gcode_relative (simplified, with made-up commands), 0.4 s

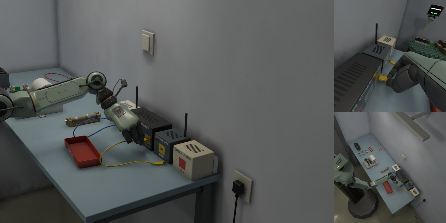R 409 527 46, 10 39 -92, 97 -26 0, 0, tips 18 50 147, 22 67 149, 8 53 77, -13 50 69. Base. Camera 1461 -545 747, -61 71 -36, 75 66 4

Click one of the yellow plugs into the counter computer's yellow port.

G91 G1 X0.7 Y8.9 Z0.2 A0.0 B0.0 C0.0 S0.2
M100 (middle) 0.0 0.7 -1.0
M100 (ring) 0.0 1.5 -1.3
